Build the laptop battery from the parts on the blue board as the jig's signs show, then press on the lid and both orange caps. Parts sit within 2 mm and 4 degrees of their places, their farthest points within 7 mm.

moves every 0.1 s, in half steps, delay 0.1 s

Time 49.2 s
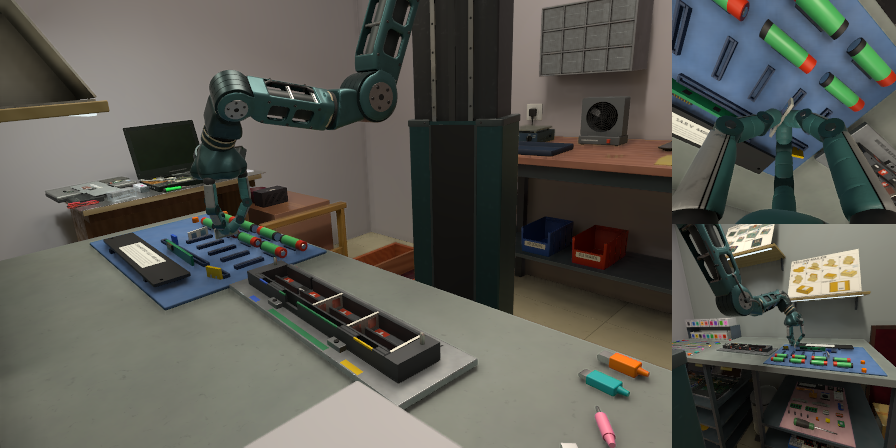C517 R449558457497600499570501429002t500488653i507504652m493504652e518509480

R570490406497508506500
R570498406497508506500
R570500406497510506500
R570502406496510504500
R568504404496508504500
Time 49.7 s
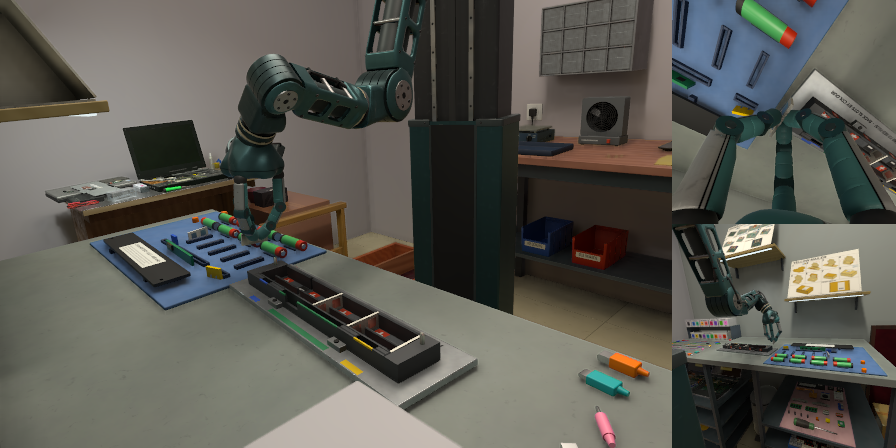C517 R466557434491600498564505424002t500488653i507504652m493504652e523509473

R567510410497508506500
R560512420497508506500
R544514440
R526514462498504500500
R512512483498502500500
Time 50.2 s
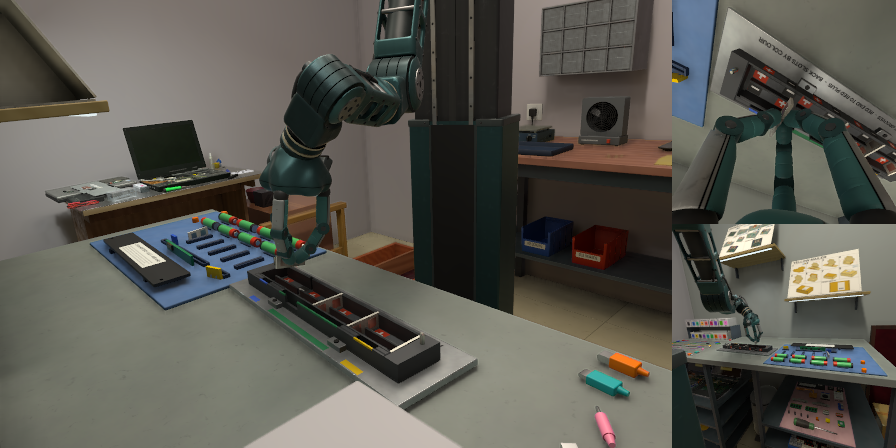C517 R483560410486599497558506419002t500488653i507504652m493504652e526503458

R502510496
R500506502t500507497m505496497
hold
R500500500m505496497
Rm505495496
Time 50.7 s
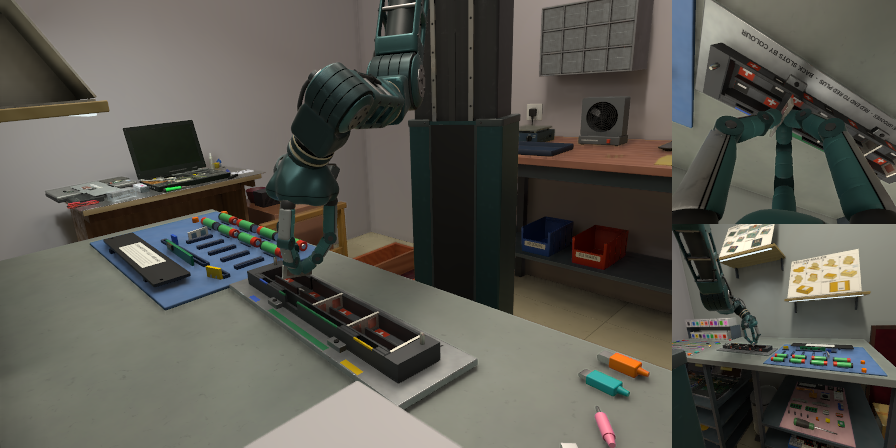C517 R484561409486599496558505419002t500488653i507504652m493504652e526503458

R500502500m505495496
R498506500498498496500m505495496
R498512500499496494500m505495497
R500510502500498496500m505495497
R502506502502500498500m505495497
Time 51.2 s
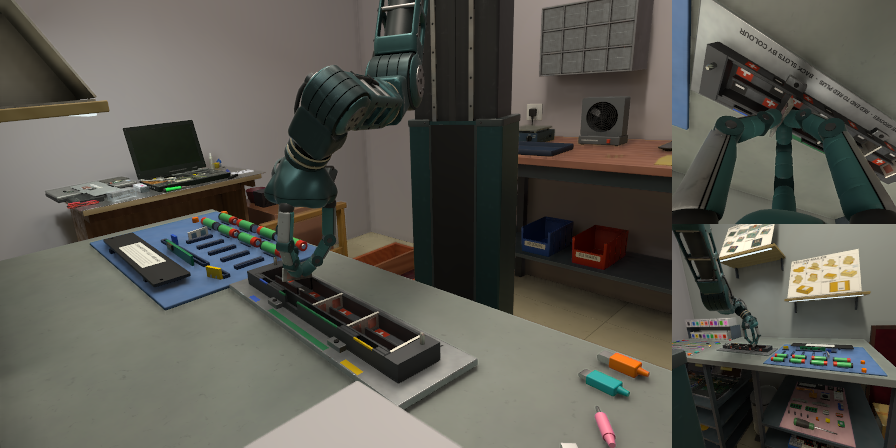C517 R483563409488599496559503419002t500488653i507504652m493504652e526503458

R500506500505500494500m505495497
R498506498509500489500m505495497
R496504496512500485500m505495497
R494502495510500485500m505495497
Rm505495496
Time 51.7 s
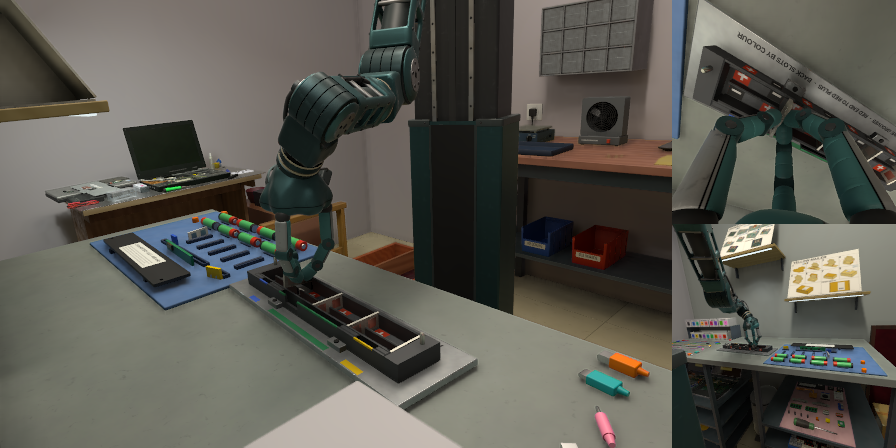C517 R483565409496600502560504420002t500488653i507504652m493504652e523500454

R500500500502500498500m505495496
Rm505495497
Rt500507496m504495497
R500502500t500506497i495497497m503496498
R500508500t500502499i498499499m501499499
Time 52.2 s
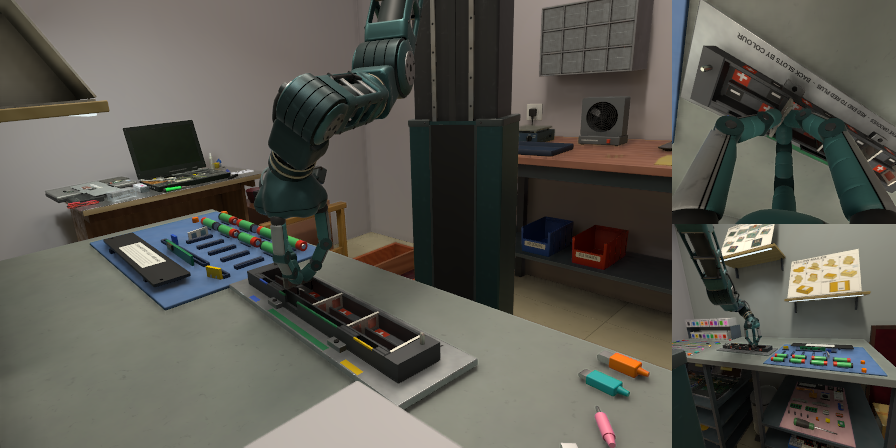C517 R483565409500600504560504420002t500488653i507504652m493504652e521498451

R500512500t500499500i501500500m499500500
R500508500t500499500i501501500m499501500
Rt500498500i502501500m498501500
R500500500t500498500i502501500m498501500
Rt500497500i503502500m497502500
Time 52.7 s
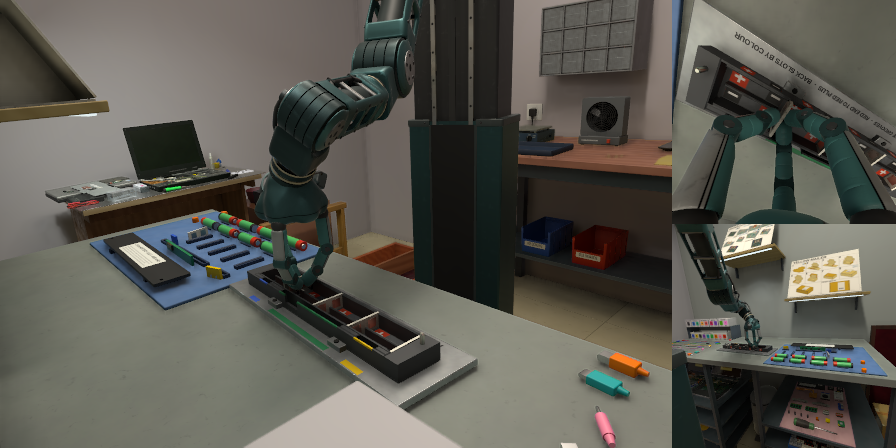C517 R483567409500600504560504420006t500486653i509505653m491505652e521498451

Rt500498500i504502500m496502500
Rt500501500
hold
R500496500t500498500i504502500m496502500
R500488500t500495500i505503500m495503500
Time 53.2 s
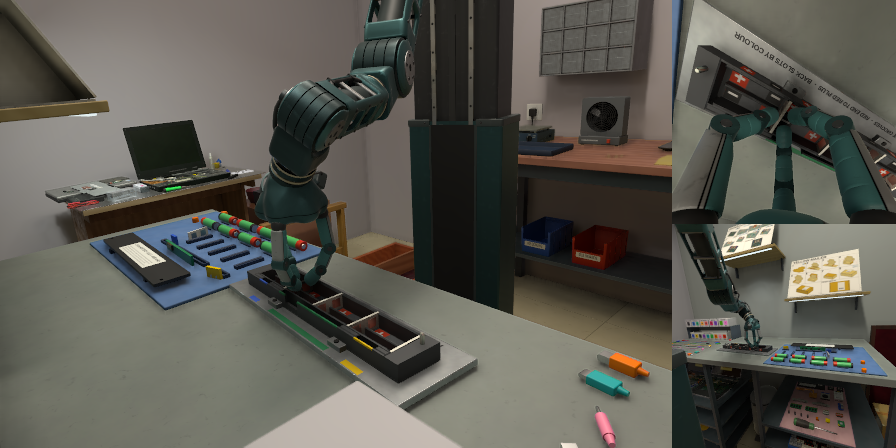C517 R483567409500600504560504420012t500485653i512507653m488507652e521498451

R497482506
R486476519500498500500
R470474537500496498500
R451476564498494500500
R435482584498492500500
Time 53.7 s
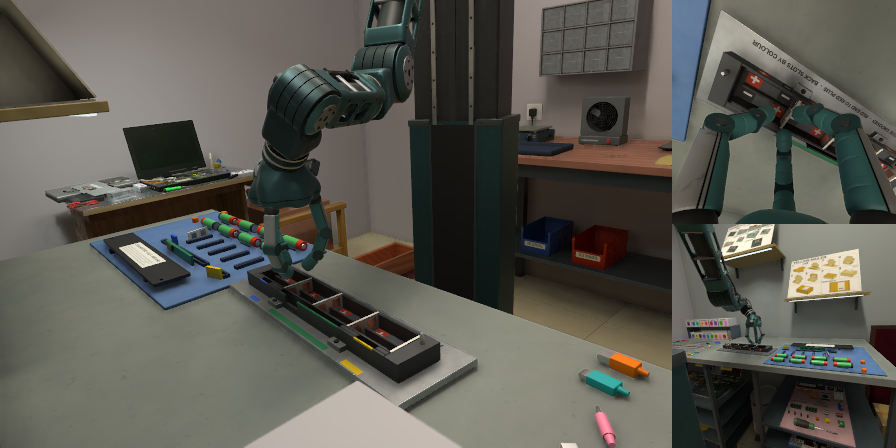C517 R480561413500600504561503421023t500480653i517510653m483510652e521500455

R426490597498492500500
R424496601500492500500
R424500601500490500500
R422500601500490502500
R422500601500492502500
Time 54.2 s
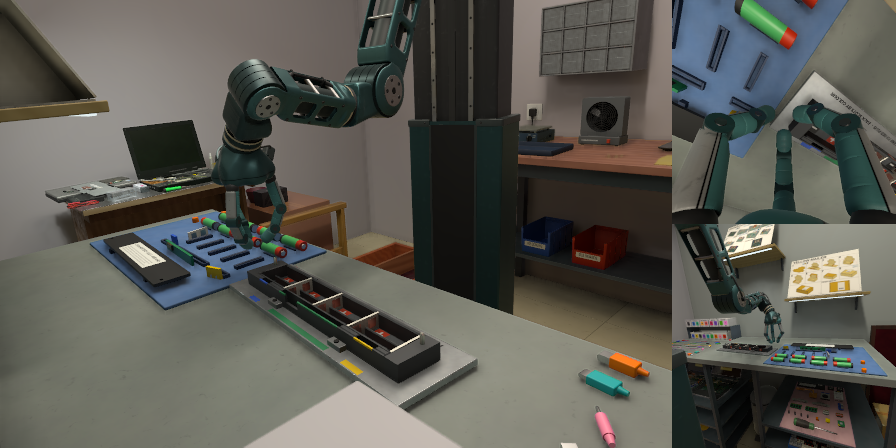C517 R458559442501600502568501427023t500480653i517510653m483510652e517507475

R424500601498492500500
R424500601498490500500
R422502601500490502500
R422508601500492502500
R424514599500492502500
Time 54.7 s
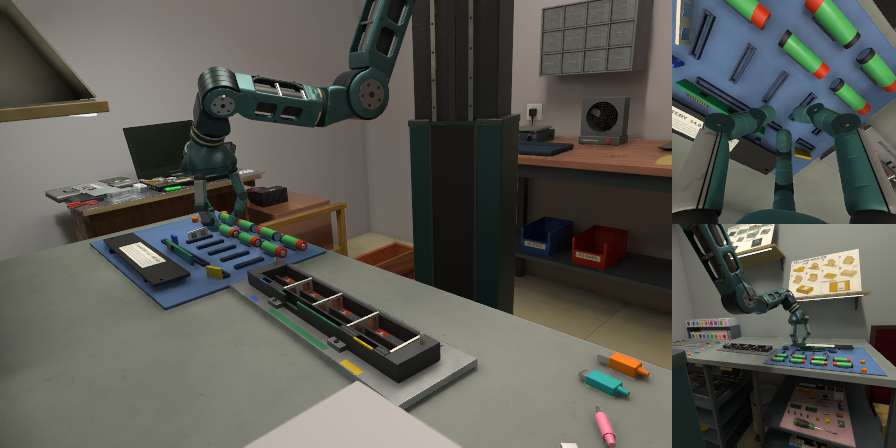C517 R439559467501600501573500432023t500480653i517510653m483510652e511507483

R428522593500492502500
R438526578500492502500
R456524556500494502500
R475518532
R491510511
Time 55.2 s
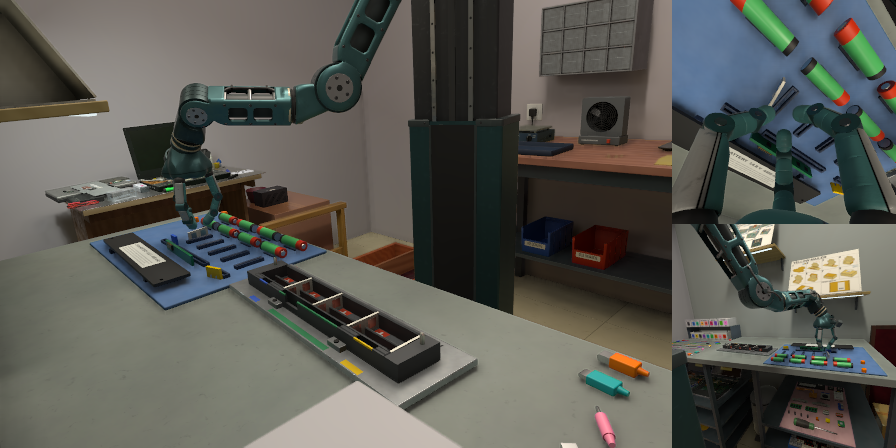C517 R422565491500600500578500437023t500480653i517510653m483510652e500503490

R498502500
hold
hold
R500512500t500506500i496498500m504498500
R500522502i495497500
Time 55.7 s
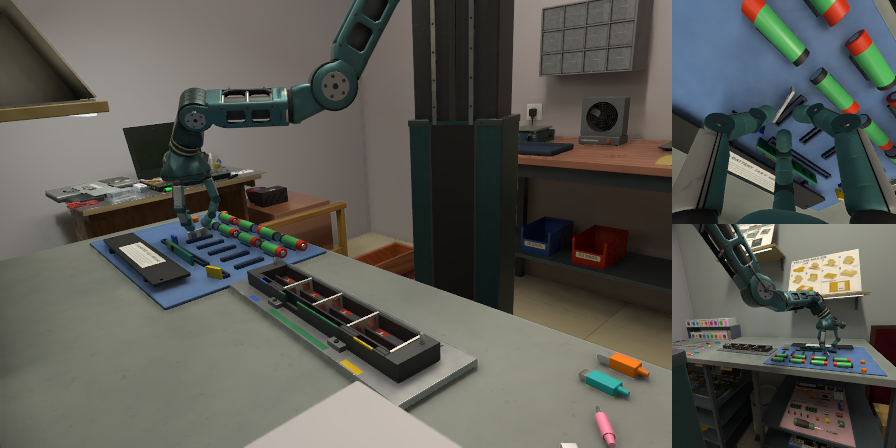C517 R420566492500600500578500438023t500480653i517510653m483510652e499503491

R500520502t500506500m504497500
R500514502t500506500i495497500m505497500
R500508500t500506500i495497500
Rt500506500i495497500m505497500
Rt500501499i499500499m505497499
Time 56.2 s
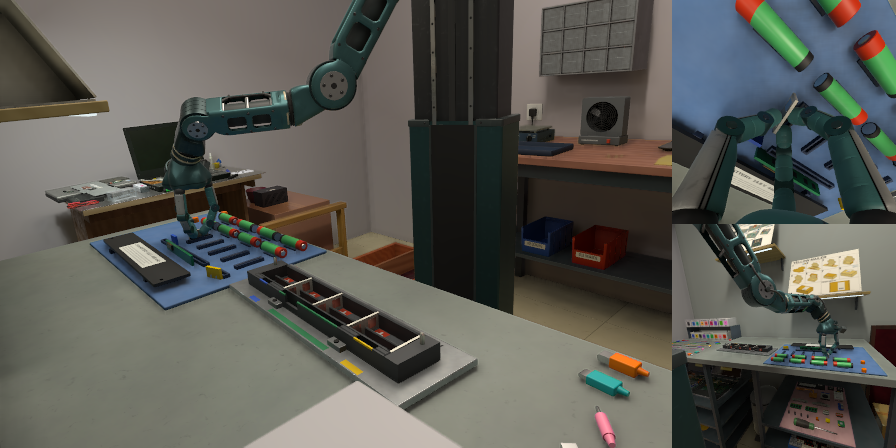C517 R420570493500600500578500437008t500489654i511506653m489507653e499502491

R500502500i500500499m506497499
Rm506496499
Rt500506498i495497498m503498498
R500498500t500510496i491494496m506497496
R502486500
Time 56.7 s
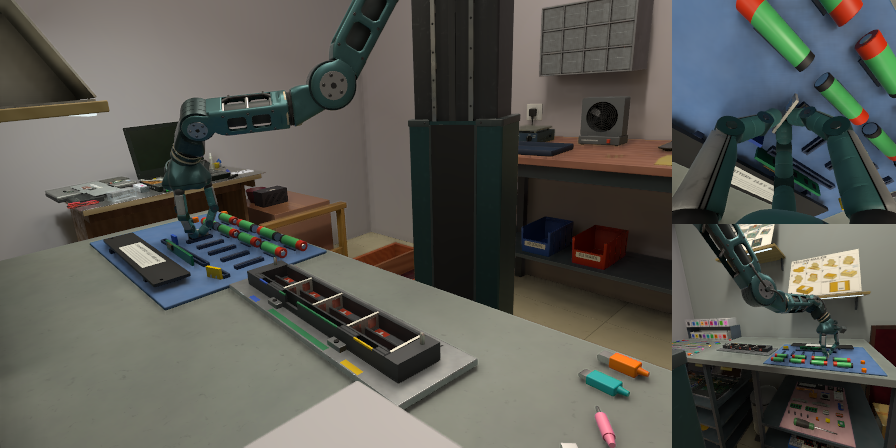C517 R420570493500600500578500437005t500488653i510506653m492504653e499502491

R502470498i494496496
R509458487i495496497
R521452472500502502500i495496497
R542456446498506504500
R558466423498510504500
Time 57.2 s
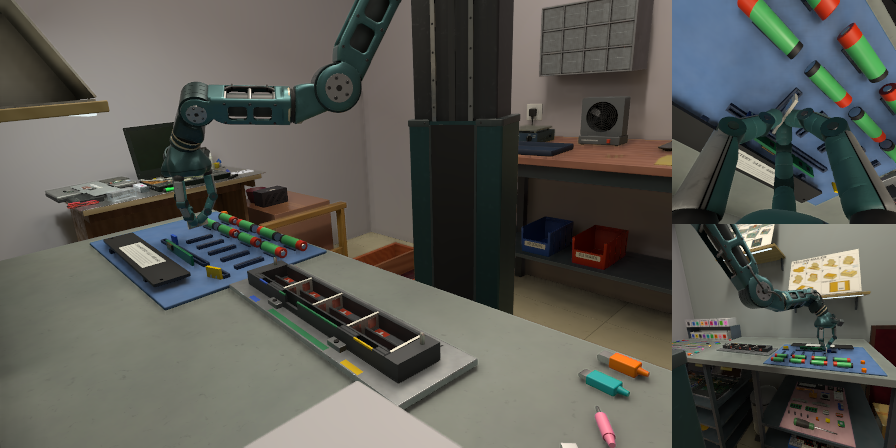C517 R422562490499600500578501437003t500489653i508505652m492504653e502504490

R567478410498510504500i495496497m505496496
R572490405498510504500i495496497m505496496
R574498403498512504500i495495497m505496496
R572500403498512504500i496495497m505496497
R572502403498512504500i496495497m505496497
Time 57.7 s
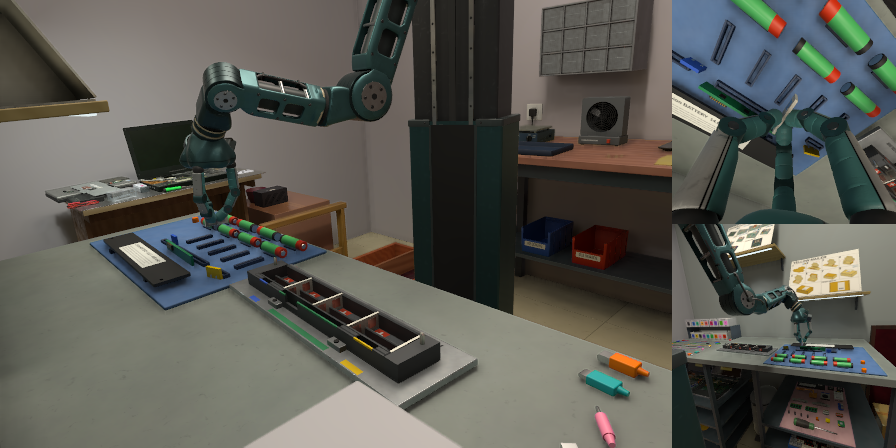C517 R440556465494600498571503430003t500489653i508505652m492504652e515509484

R574502403498512504500i496495497m505496497
R574502403496510504500i496495497m505495497
R572506403496510504500i496495497m505495497
R567510408498510504500i496495497m505495497
R562512418498510504500i496495498m504495497
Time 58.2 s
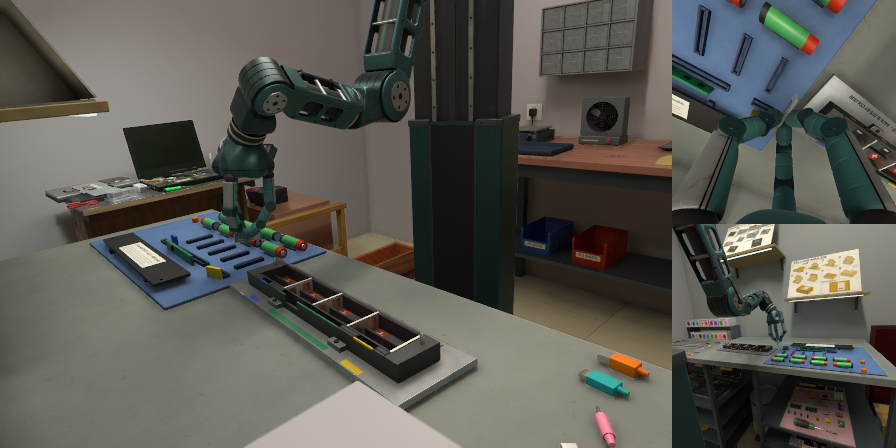C517 R460557438488599497563505422003t500489653i508505652m492504652e522509475

R546512438496508502500i496495498m504495497
R528514463i496495497m504495497
R512514483498502500500i496495497m504495497
R502510496i496495497m504495497
R500506500i497495497m504495497
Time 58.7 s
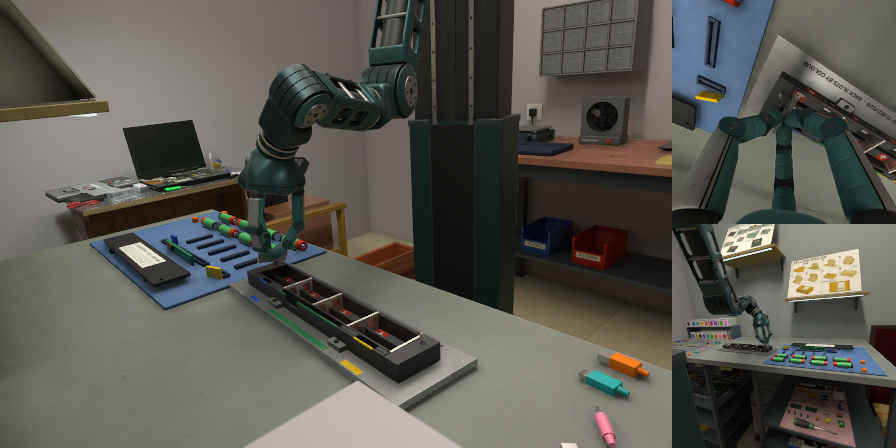C517 R471561424485599496558505418003t500489653i508505652m492504652e524507468

Ri497495497m504495497
Ri497495497m504495497
Ri497495498m504495497
Rt500509496i497495498m503495497
R498506500504498500500i497495498m503495497
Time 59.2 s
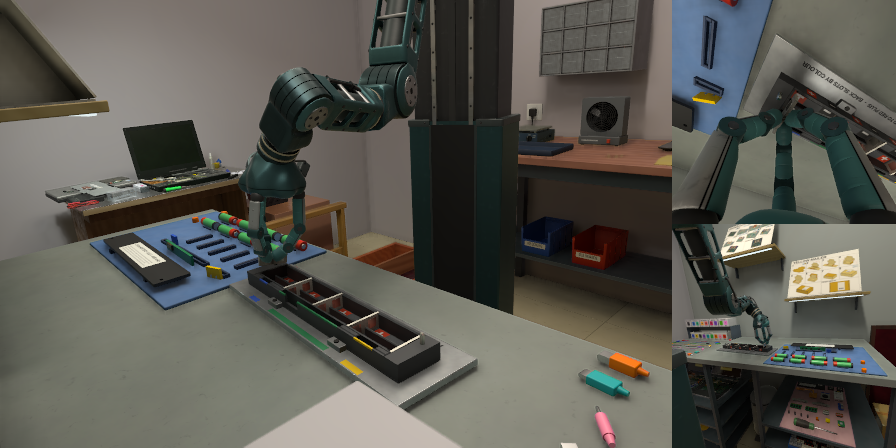C517 R471562424486599496558505418003t500489653i508505652m492504652e524507468

R500512500508496501500i497494498m503495498
R502510500506498501500i497494498m503495498
R502506500504500500500i497495498m503495498
R500506498505500494500i497495497m503494497
R498508498509500487500i497495497m503494497
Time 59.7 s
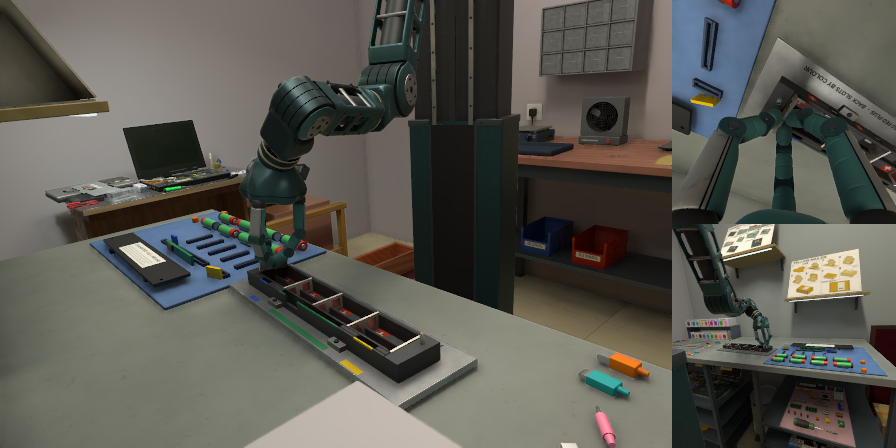C517 R471564424486599501559509420003t500489653i508505652m492505652e523506465

R494506497512500485500i497495497m503494497
R494504497509500487500i497495498m503494498
R496502498505500492500i497495498m503494498
Ri497495498m503494498
Ri497495498m503494497
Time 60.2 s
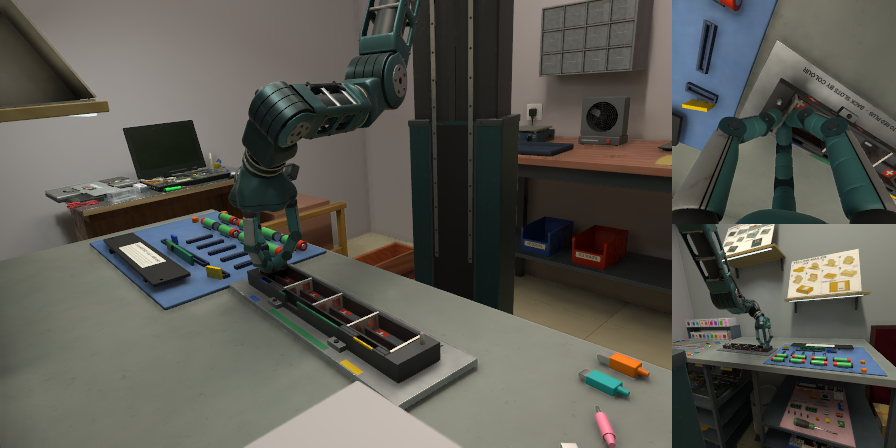C517 R470565423496600508560509420003t500489653i508505652m492505653e518502460

R500498500500500500500i497495498m503494497
R500500500t500507497i498496498m502496498
R500502500t500502499i499499499m501499499
R500504500t500499500i501500500m499500500
Rt500499500i501501500m499501500
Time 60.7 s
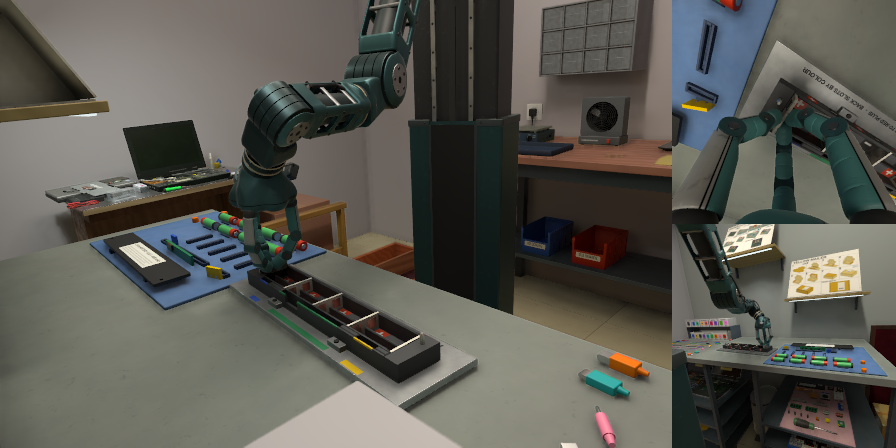C517 R470565423496600508560509420004t500488654i509505652m492505652e518502460

R502500498t500499499i502501500m498501500
Rt500498499i503502500m497501500
R500500500t500496499i504502500m496502500
Rt500497500
Ri501501500
